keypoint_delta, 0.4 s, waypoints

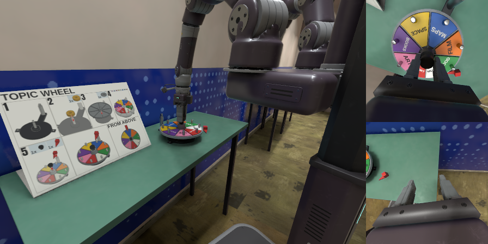R 344 175 1099, -56 79 27, 43 0 90, 62. L 0 260 814, -1 100 -1, 38 1 93, 34. Base. Camera 361, 1 32 95, 100 -3 0

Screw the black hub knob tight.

R500499500501500499499500500 L509470510500500496504500504 B500500500
